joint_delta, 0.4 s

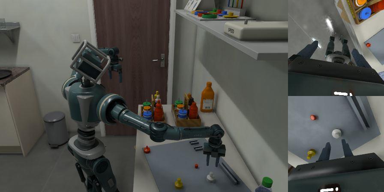R joints 36 84 -36 49 86 -87 -70, 315 -735 129, 0 0 -100, 54 -84 0, 36. L joints 135 36 -96 109 131 -98 74, 334 114 407, 0 0 -100, 0 -100 0, 110. Torso joints 492. Base. Camera -643 -1172 982, 64 65 -41, 71 -71 -1

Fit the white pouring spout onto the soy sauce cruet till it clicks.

R480455492449494552477500 B500500500
